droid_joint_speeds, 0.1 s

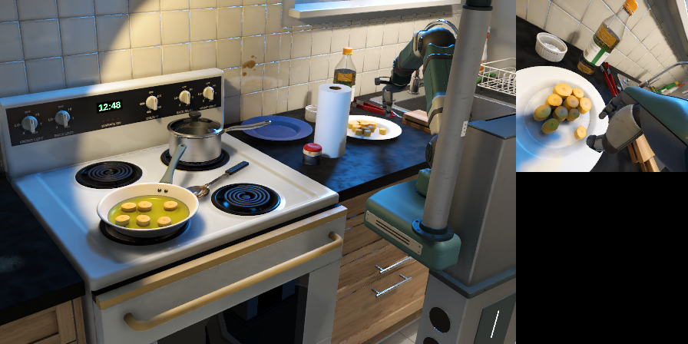R joints 34 47 71 25 0, 660 -390 90, -1 0 -100, 83 -56 -1, 23, tips 15 21 124, 15 73 125, 6 43 74. Torso joints 657. Base. Camera -722 1067 725, 76 -49 -42, -53 -85 4

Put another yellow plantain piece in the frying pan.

[-0.01, 0.17, 0.07, -0.23, 0.01, 0.76, 0.000, 0.000, 0.000, 0.000, 0.000, 0.000, 0.000, 0.000, 0.000, 0.001, 0.000, 0.000, 0.00]
